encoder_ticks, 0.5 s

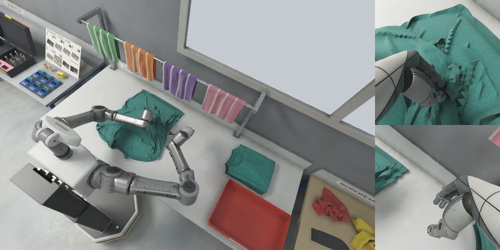R joints 53 83 -67 122 41 -53 71, 635 -367 183, 8 1 -100, 100 -1 8, 47, tips 13 19 134, 25 82 135, 7 82 135, -11 83 132. L joints 58 12 -64 84 33 -104 167, 684 -33 47, 35 -35 -87, -8 -94 34, 10, tips 16 -35 135, 24 -60 134, 6 -63 135, -11 -63 131. Torso joints 731. Base. Camera -33 -627 1461, 50 20 -84, 52 -85 11
2649,2997,1287,3439,2518,1445,2861,47,13,19,134,25,82,135,7,82,135,-11,83,132,2703,2187,1317,2999,2422,863,3951,10,16,-35,135,24,-60,134,6,-63,135,-11,-63,131,731,0,0,2048

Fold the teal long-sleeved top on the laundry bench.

2649,2997,1287,3440,2518,1445,2861,47,13,19,134,25,83,135,7,83,135,-11,83,132,2732,2152,1323,2950,2431,866,3943,18,15,-33,134,25,-69,135,6,-69,135,-11,-69,131,731,0,0,2048
